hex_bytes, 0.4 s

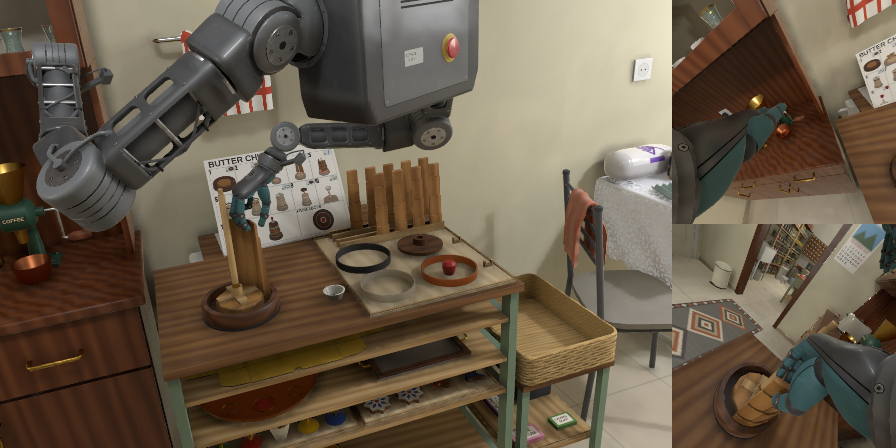R -243 528 1318, -5 100 -2, -86 -6 -50, 24, tips 15 28 124, 24 66 125, 6 66 126, -10 40 65. L -554 292 1160, 1 100 0, 62 0 -79, 28, tips 55 -104 74, 26 -143 97, 4 -150 106, -17 -142 101. Base. Camera 749, -3 38 92, 100 8 0

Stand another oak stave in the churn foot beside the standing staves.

77662E626811800921C06800800800800800800800800800800800800800800800800800800B6A800800800800800800800800800800800800800800800
